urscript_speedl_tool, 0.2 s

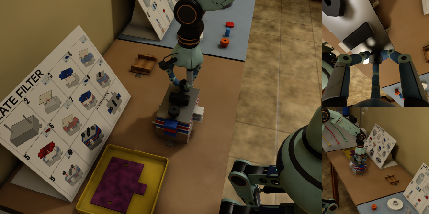R 77 580 663, 0 100 1, -16 -1 99, 27, tips 0 -22 146, 21 10 146, -17 11 146. Camera 707, 0 72 69, 100 0 0

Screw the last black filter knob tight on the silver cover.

speedl(in_tool([-0.001, -0.001, 0.000, 0.02, 0.01, 1.29]), a=5)
rq_move(232)
set_thumb([0.000, 0.000, 0.000])
set_index([-0.006, 0.004, 0.000])
set_middle([-0.005, -0.001, -0.001])
